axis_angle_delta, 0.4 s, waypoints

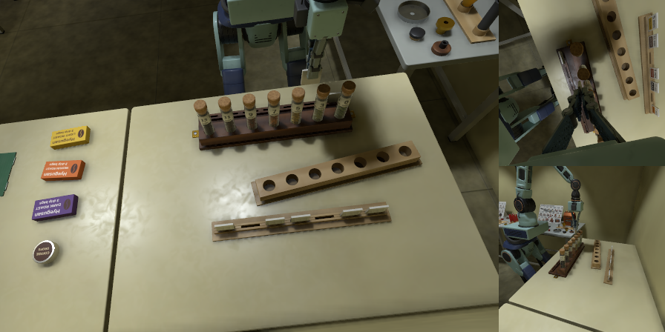R 390 76 223, 1 -1 -100, 100 -1 1, 4. Base. Camera 868 -79 728, -44 -3 -90, 10 99 -8

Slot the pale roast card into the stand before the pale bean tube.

position: -4.5 2.9 -7.5; rotation: 0.54 0.65 0.54 0.9; gripper: 0.0
base: 0.0 0.0 0.0
